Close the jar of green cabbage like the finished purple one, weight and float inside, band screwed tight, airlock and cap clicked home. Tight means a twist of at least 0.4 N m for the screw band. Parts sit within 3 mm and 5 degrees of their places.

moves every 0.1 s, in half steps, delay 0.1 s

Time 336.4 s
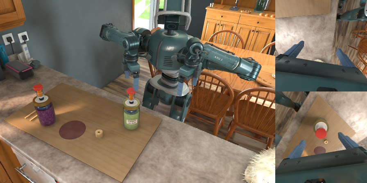C536 R490640479500600500539500408110e458600545 L556640455500600500571500570110e625615461

R500424500
R500446500
R500472500
hold
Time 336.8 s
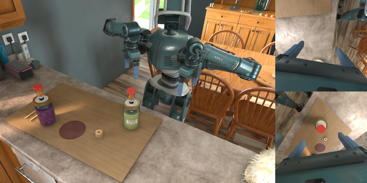C536 R490629479500600500539500408110e462596545 L556640455500600500571500570110e625615461

hold
hold
hold
R500500500
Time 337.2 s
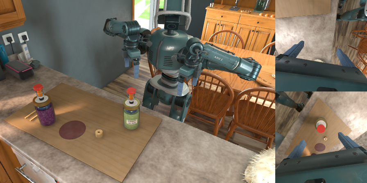C536 R490628479500600500539500408110e462595545 L556640455500600500571500570110e625615461

hold
hold
hold
hold
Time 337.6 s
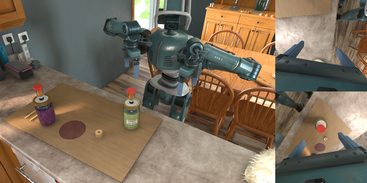C536 R490628479500600500539500408110e462595545 L556640455500600500571500570110e625615461

done
